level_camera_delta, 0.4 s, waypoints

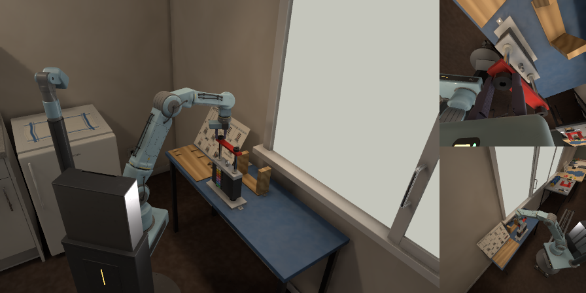R 45 779 1440, 0 100 -1, 99 0 13, 31. Base. Camera 1108, 2 50 86, 100 -3 0

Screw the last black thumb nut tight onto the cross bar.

R500500498500521500469 B500500500
